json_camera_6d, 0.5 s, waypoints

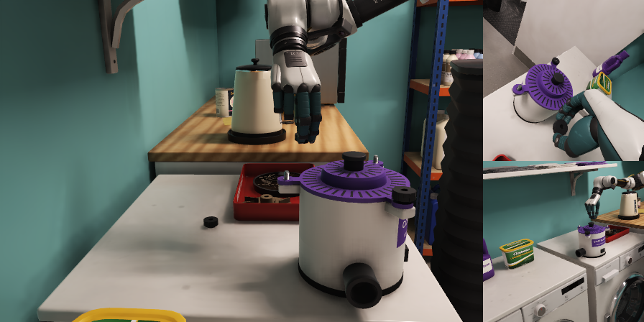R 106 -48 712, 3 96 28, 6 28 -96, 20, tips 15 28 124, 24 63 125, 6 64 126, -10 43 56, -22 42 51. Base. Camera 354, -3 -96 -28
{"arm": {"position": [0.106, -0.048, 0.712], "rotation": [0.998, -0.043, 0.047, 0.057, 0.279, -0.959], "gripper": 0.020, "thumb": [0.015, 0.028, 0.124], "index": [0.024, 0.063, 0.125], "middle": [0.006, 0.064, 0.126], "ring": [-0.010, 0.043, 0.056], "little": [-0.022, 0.042, 0.051]}, "base": [0.000, 0.000, 0.000]}

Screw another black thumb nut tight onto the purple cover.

{"arm": {"position": [0.184, -0.090, 0.680], "rotation": [0.910, -0.145, 0.388, 0.413, 0.240, -0.879], "gripper": 0.006, "thumb": [0.016, 0.043, 0.120], "index": [0.023, 0.056, 0.124], "middle": [0.006, 0.056, 0.122], "ring": [-0.011, 0.043, 0.056], "little": [-0.022, 0.042, 0.051]}, "base": [0.000, 0.000, 0.000]}
